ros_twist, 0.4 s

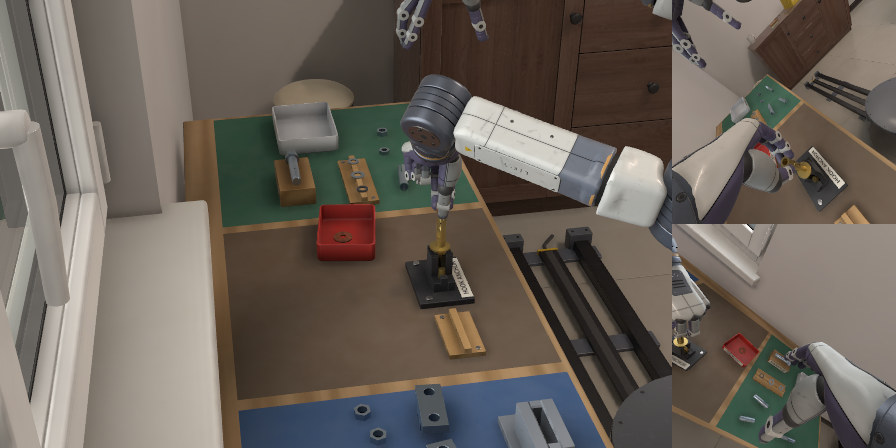R 559 -132 293, 0 0 -100, 100 0 0, 96, tips 15 -12 123, 21 106 124, 4 106 125, -13 107 122, -28 104 102. L 614 104 139, -1 0 -100, 20 98 0, 7, tips 15 -36 124, 24 -57 125, 6 -58 125, -10 -43 56, -22 -42 51. Camera 910 1275 867, -10 -84 -53, -99 14 -3

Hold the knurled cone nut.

right_twist: {linear: {x: 0.000, y: 0.000, z: 0.000}, angular: {x: 0.00, y: 0.00, z: 0.00}}
right_gripper: {position: 0.096}
right_thumb: {thumb_x: 0.000, thumb_y: 0.000, thumb_z: 0.000}
right_index: {index_x: 0.000, index_y: 0.000, index_z: 0.000}
right_middle: {middle_x: 0.000, middle_y: 0.000, middle_z: 0.000}
right_ring: {ring_x: 0.000, ring_y: 0.000, ring_z: 0.000}
right_little: {little_x: 0.000, little_y: 0.000, little_z: 0.000}
left_twist: {linear: {x: 0.000, y: 0.001, z: 0.001}, angular: {x: 0.01, y: -0.02, z: 1.24}}
left_gripper: {position: 0.012}
left_thumb: {thumb_x: 0.001, thumb_y: 0.040, thumb_z: 0.011}
left_index: {index_x: 0.003, index_y: -0.024, index_z: 0.006}
left_middle: {middle_x: 0.001, middle_y: -0.022, middle_z: 0.006}
left_ring: {ring_x: 0.000, ring_y: 0.000, ring_z: 0.000}
left_little: {little_x: 0.000, little_y: 0.000, little_z: 0.000}
